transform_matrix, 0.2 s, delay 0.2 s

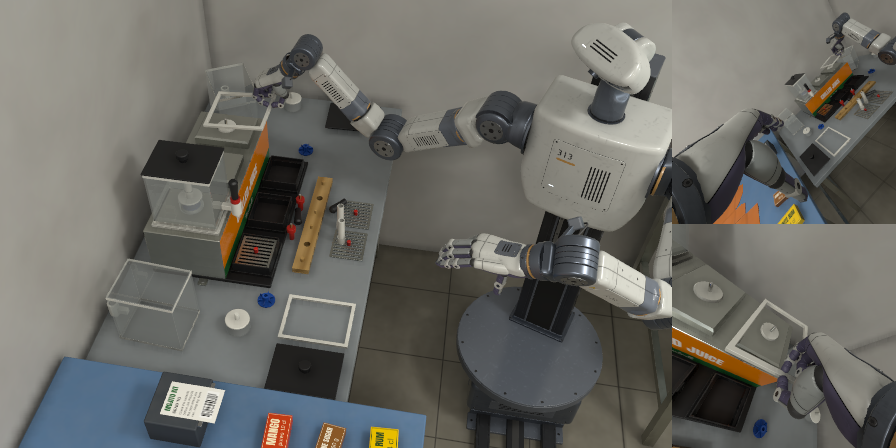R 138 -844 253, -4 -3 -100, 24 -97 2, 1, tips 18 34 106, 19 54 108, 6 45 63, -10 43 56, -22 42 51. L 573 -88 458, 0 -36 -93, 0 93 -36, 96, tips 15 12 123, 21 -106 124, 4 -106 125, -13 -107 122, -28 -104 102. Base. Camera 1470 129 1527, -59 -34 -73, -50 87 1
right matrix: 0.971 0.238 -0.036 0.138 0.237 -0.971 -0.028 -0.844 -0.042 0.018 -0.999 0.253; gripper: 0.001; thumb: 0.018 0.034 0.106; index: 0.019 0.054 0.108; middle: 0.006 0.045 0.063; ring: -0.010 0.043 0.056; little: -0.022 0.042 0.051
left matrix: -1.000 -0.004 0.001 0.573 -0.004 0.933 -0.360 -0.088 0.000 -0.360 -0.933 0.458; gripper: 0.096; thumb: 0.015 0.012 0.123; index: 0.021 -0.106 0.124; middle: 0.004 -0.106 0.125; ring: -0.013 -0.107 0.122; little: -0.028 -0.104 0.102
base: 0.000 0.000 0.000

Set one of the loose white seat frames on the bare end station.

right matrix: 0.971 0.238 -0.032 0.154 0.237 -0.971 -0.039 -0.891 -0.041 0.030 -0.999 0.232; gripper: 0.000; thumb: 0.018 0.039 0.104; index: 0.020 0.046 0.103; ring: -0.010 0.042 0.056
left matrix: -1.000 -0.004 0.001 0.573 -0.004 0.933 -0.360 -0.088 0.001 -0.360 -0.933 0.458
